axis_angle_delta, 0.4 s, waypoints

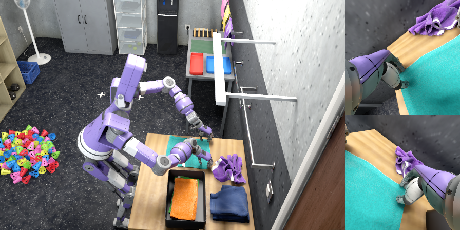R 609 -77 806, 1 0 -100, 100 -8 1, 30, tips 15 24 124, 21 70 125, 4 70 125, -12 70 121. L 627 143 806, 1 0 -100, -100 9 -1, 31, tips 15 -24 124, 21 -70 125, 4 -70 125, -12 -70 122. Base. Camera 391 -1412 2391, 0 75 -66, 100 2 2

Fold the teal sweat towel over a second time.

right position: 0.0 0.0 -1.1; rotation: -0.43 -0.90 0.05 0.5; gripper: 3.0; thumb: 0.0 -0.1 0.0; index: 0.0 0.0 0.0; middle: 0.0 0.0 0.0; ring: -0.1 0.0 0.1
left position: 0.0 0.0 -1.1; gripper: 2.9; thumb: 0.0 -0.2 0.0; index: 0.0 0.1 0.0; ring: 0.0 0.3 0.0
base: 0.0 0.0 0.0
